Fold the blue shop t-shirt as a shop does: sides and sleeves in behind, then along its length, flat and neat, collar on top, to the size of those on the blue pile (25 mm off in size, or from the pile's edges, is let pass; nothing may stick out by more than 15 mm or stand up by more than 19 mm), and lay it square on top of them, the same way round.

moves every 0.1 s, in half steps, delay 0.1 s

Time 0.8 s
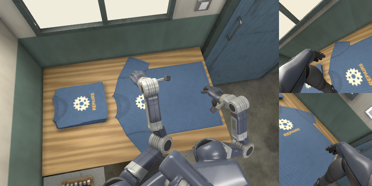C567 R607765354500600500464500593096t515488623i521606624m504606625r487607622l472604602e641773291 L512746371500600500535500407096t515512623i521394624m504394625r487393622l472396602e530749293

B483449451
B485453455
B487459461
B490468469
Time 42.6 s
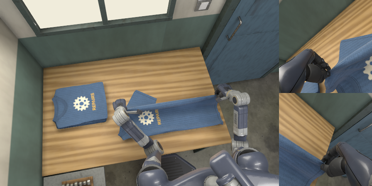C567 R630797376500600501483499599000t515538624i521553626m503552626r487547622l472549609e650797295 L480797351500600500516500401000t515462625i522449626m504450626r487453622l472451609e525797290

R506464461 L506466459e504492514
R506464461 L504466460
R506466461 L505466462
R505470462 L505470462e500488516
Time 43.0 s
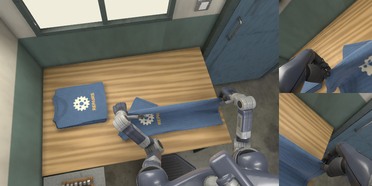C567 R632789367500600501483499599000t515538624i521553626m503552626r487547622l472549609e653796294 L481789342500600500516500401000t515462625i522449626m504450626r487453622l472451609e525795293

R505472464 L500466467502498501500e537462540
R506472466 L502470467502500499500e585420565
R507472463 L508474461e589404564
R506470459e526484497 L510474458e569406552
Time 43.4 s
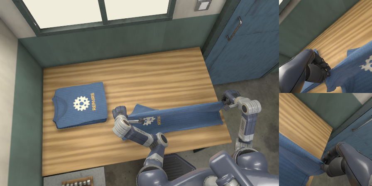C567 R633783360500600501483499599000t515538624i521553626m503552626r487547622l472549609e655795294 L482783335500600501517501401000t515462625i522449626m504450626r487453622l472451609e534786301

R507468457e540478494 L507470457496500501500e551408545
R507468455e541476491 L507470455e539412537
R505470455e539476490 L505470455e528416530
R505470455e539474490 L505472455e519420524
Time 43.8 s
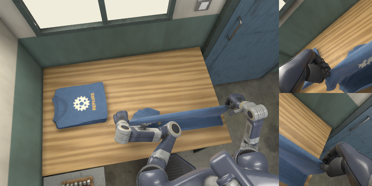C567 R635777351500600501483499599000t515538624i521553626m503552626r487547622l472549609e662791293 L484777326500600500516500401000t515462625i522449626m504450626r487453622l472451609e546766311

R505472457e544468485 L505474457e513424519
R506476459e546466478 L504476460e508430516
R505478462e540468477 L503478462e503440512
R504480466e532472479 L502482467e500448508
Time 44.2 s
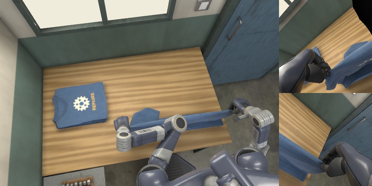C567 R636771342501600501483500599000t515538624i521553626m503552627r487547622l472549609e671785289 L486771317500600500516500401000t515462625i522449626m504450626r487453622l472451609e550749316

R503484472e526476481 L501484471e500456506
R502486477e521480484 L502486475e499464504
R501488481e517482485 L501490481e499470502
R502492485e515486486 L500492485e501474502
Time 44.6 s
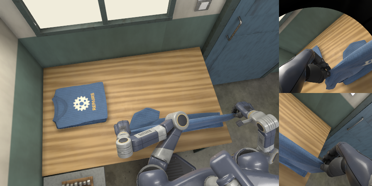C567 R637767336500600500483500599000t515538624i521553626m503552627r487547622l472549609e678779283 L487767310500600500516500401000t515462625i522449626m504450626r487453622l472451609e549738317

R501494487e513488488 L499494490e504476499
Re510488491 L500496492e504480499
Le501492498
hold
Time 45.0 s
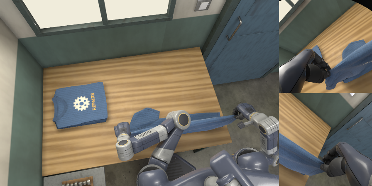C567 R638767334500600500483500599000t515538624i521553626m503552627r487547622l472549609e680777281 L487766309500600500516500401000t515462625i522449626m504450626r487453622l472451609e550734317

hold
L498500499
hold
R498498499e507492494 L498500501e507486496
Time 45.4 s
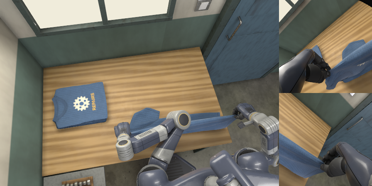C567 R638767334500600500483500599000t515538624i521553626m503552627r487547622l472549609e680777281 L487766309500600499516499401000t515462625i522449626m504450626r487453622l472451609e550734317

R499500502e510486489 L497502503499500498500e513478493
R498502507498500501500e511486493 L498504507e513482493
R497504511e508486498 L497504511498500501500e516488490
R496506516498500499500e509484502 L496506516498500501500e518488489
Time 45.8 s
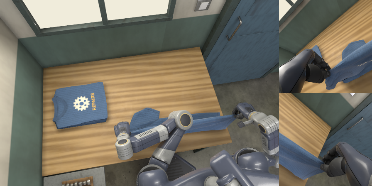C567 R637767335500600500483501599000t515538624i521553626m503552627r487547622l472549609e682775280 L487767310500600499516499401000t515461625i522449626m504450626r487453622l472451609e552731316

R495506520498500499500e511480503 L494508518498500499500e518484489
R493508522496500499500e515474502 L493510522496500499500e519478485
R494512524496500499500e516470500 L494512524496500499500e519474485
R495514528496500499500e512476505 L493514529496500501500e515484488
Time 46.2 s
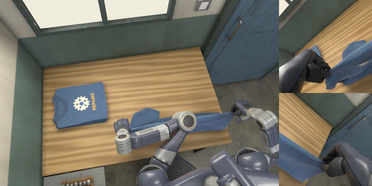C567 R636769340501600496483504598000t515538624i521553626m503552626r487547622l472549609e686768280 L486769315501600496516496401000t515461625i522449626m504450626r487453622l472451609e557725313

R495516530496502499500e503488518 L493518531494500500500e511502493
R492520533494502500500e496496526 L492522533494500500500
R491524535493500498500e495498528 L493524535494500500500
R492526533493500498500 L493526535492500500500
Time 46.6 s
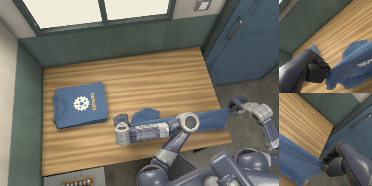C567 R636773347501600492484508598000t515538624i521553626m503552626r487547622l472549609e686767283 L485773321502600492516491402000t515461625i522449626m504450626r487453622l472451609e558726312

R494528533491500498500 L492528533491500498500
R494528533492500500500 L492530531493500498500
R492530531494500500500 L492530531494500500500
R492530531493500498500 L493532531492500500500e495534505
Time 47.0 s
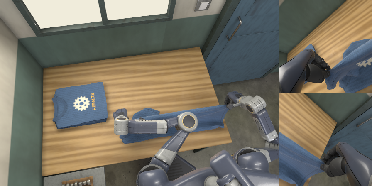C567 R634780354502599485484515597000t515538624i521553626m503552626r487547622l472549609e684767290 L484779329503599485516485402000t515461625i522449626m504450626r487453622l472451609e557730313

R493530531493500498500 L493532531494500500500e493536504
R494530533493500498500 L492532531493500498500e489524507
R493532531493500498500 L492532531491500498500
R493532531493500498500 L493534531492500500500
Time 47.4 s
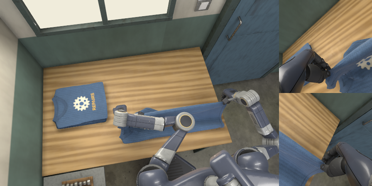C567 R633788363504598478484522596000t515538624i521553626m503552626r487547622l472549609e681767296 L482788337504597478515477404000t515461625i522449626m504450626r487453622l472451609e555738314

R493532531491500498500 L493534531494500500500
R493530531491500498500 L492532531494500500500
R493530531491500498500 L493532531491500498500
R493532531491500498500 L493532531491498498500
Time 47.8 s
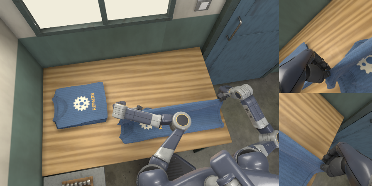C567 R632794369505596472484528595000t515538624i521553626m503552626r487547622l472549609e678767301 L481794344504596472515472405000t515461625i522449626m504450626r487453622l472451609e553741315

R493532531491500498500e485494531 L493532531491498498500
R493532531491500498500e485492531 L493532531491500498500e478510510
R493532531491500498500e477502531 L493534529491500498500e476508510
R493532529491500498500e471508530 L493534529491500498500
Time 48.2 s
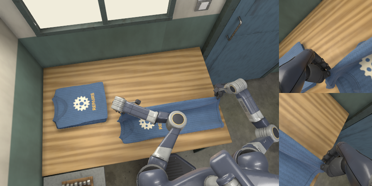C567 R631802376506594465484535592000t515537624i521552626m503552626r487547622l472549609e675766308 L480802351506594465515465408000t515461625i522449626m504450626r487453622l472451609e549744317

R493532529491500498500 L493534529490500501500
R493532531491500498500 L493532531492500500500
R493530531491500498500 L493532531491500498500
R493528531491500498500 L492530531491500498500
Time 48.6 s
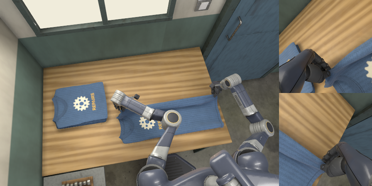C567 R630809383507590458485543589000t515537624i521552626m503552626r487547622l472549609e668767314 L479809357507591458515458411000t515461625i522449626m504450626r487453622l472451609e543747319

R493526531493500498500 L492528531491500498500
R493524529493500498500 L493526529491500498500
R494522526493500498500 L494522526494500500500
R494518524494500500500 L496518524496500499500
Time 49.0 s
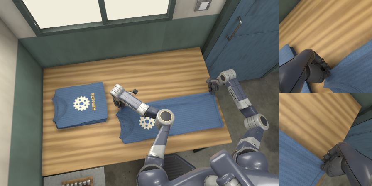C567 R628816389508587452485549586000t515537624i521552626m503552626r487547622l472549609e662765321 L477816364508587451514450414000t515461625i522449626m504450626r487453622l472451609e535750321

R495514522496500499500 L495514522496500499500
R496512517498500499500 L494512518496500499500
R497510513498500499500 L497510513496500499500
R497506511498500499500 L499508511
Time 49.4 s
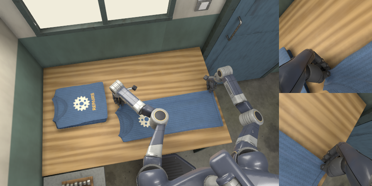C567 R627820395509585448486553584000t515537624i521552626m503552626r487547622l472549609e654763327 L477820370509584447514446417000t515461625i522449626m504450626r487453622l472451609e527752322

R498504509 L498504507
R499502504500500500500 L497502503500500500500
L498500501
hold
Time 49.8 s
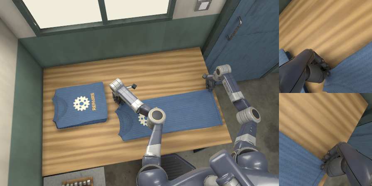C567 R627821397509584447486554583000t515537624i521552626m503552626r487547622l472549609e652762329 L476821372509584446514445417000t515461625i522449626m504450626r487453622l472451609e525752322

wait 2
R499498498t505537481i498479490 Lt505462479m501512493
R499496498t503525488i499489495m501496496r499507501l498507501 L499496498t504474488i498513494m500503496r499492501l498493502
R498494499t500500498i500512501m500511499r499519501l498518502 L500496500t501500498i499491500m500486500r499479502l497483502
R499494498t499482500i500520500m500522499r499526500l500525501 L500496500t500520500i499479501m500476500r498470501l500472500
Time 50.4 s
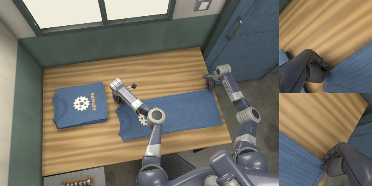C567 R627821397509584447486554583001t516538624i521553626m504554626r487551622l471553610e652762329 L476821372509584446514445417000t515461624i522448626m504449626r487449622l471447610e525752322

R499494498t499475501i500522499r500519500l502523499 L498496499t500525500i499476499m501480500r500480500
R499494498i500516499m500515500r502509499 L499494498m500485500r502493498
Rt500491500i500507499r501507499 Lt500509500r502497498l501495499
R498496499t500499500i500504500m500503500 L499496498t500502500i500495500r501497499
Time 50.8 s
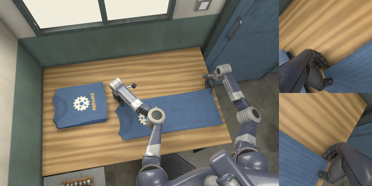C567 R627820397509584447486554583045t515516624i521575625m504576625r488574622l472579609e652762329 L476820372509584446514445417045t515484624i521424625m504424626r488426622l472422609e525752323

R498496501i500503500
R498496501r500501500 L500496500t500499500i500499500
R498494501i500501500 L500494500
R499490502 L499492502
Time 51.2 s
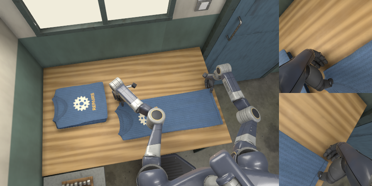C567 R627819398509584447486554583046t515517624i521578625m504577625r487578622l472579609e652761330 L476819372509584446514445417046t515484624i521422625m504423626r488423622l472421609e525751323

R498482507i500499500 L497488505i500501500
R497476511502500499500 L498484507502500499500e489486505
R497470511504500501500 L496478509
R498464509504500501500 L497472511504500501500
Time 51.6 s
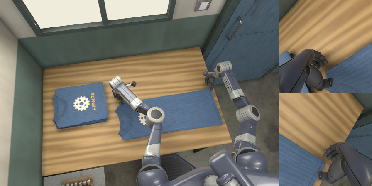C567 R626815400509585447486553583045t515517624i521577625m504577625r487578622l472579609e651759331 L476816374509584447514446417045t515483624i521423625m504423626r488423622l472421609e524750323

R500456500506496500500e512482499 L498466507504502501500
R499454488509490502500e527488491 L502462501506506500500
R499452473509488504500e535496483 L505458495506510500500
R499452465509486504500 L508458492506512500500
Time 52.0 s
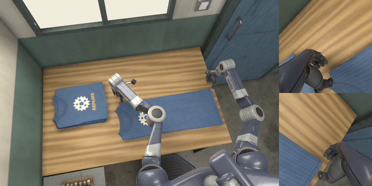C567 R626805399511588454480548586045t515517624i521577625m504577625r487578622l472579609e657756329 L476808376507586450510450414045t515483624i521423625m504423626r488423622l472421609e526745324

R498456459509486502500 L510458489506514500500
R497460455509486502500 L513460486506514500500
R494462454509486504500 L512462484506514500500
R495466456507484504500 L514464484508514500500
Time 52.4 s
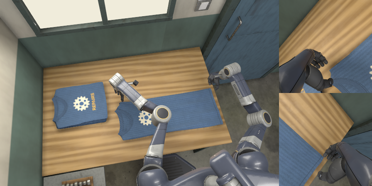C567 R626797391514591461471541586045t515517624i521577625m504577625r487578622l472579609e663758324 L478800374502589454503454411045t515483624i521423625m504423626r488423622l472421609e531742323

R495470456507482504500 L516466483506516500500e526482495
R492472454507482504500 L516468481506516498500e525478493
R490474453507482504500 L517470479506516498500
R489474451507482504500 L521472478506518498500
